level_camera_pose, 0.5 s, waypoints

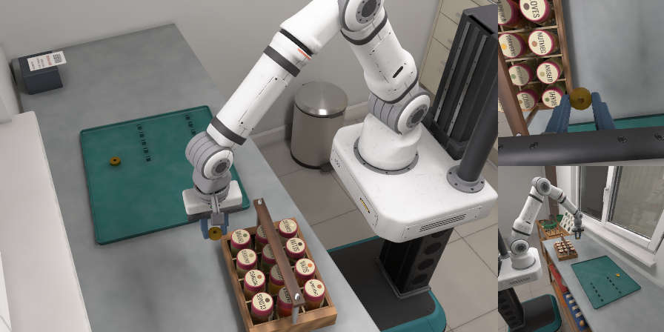R -69 892 684, 0 100 0, -96 0 -26, 29. Base. Camera 1071, 0 71 70, 100 0 0
R483723421500600500404500474029 B500500500

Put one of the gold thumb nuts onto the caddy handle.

R511716398500600500434500425018
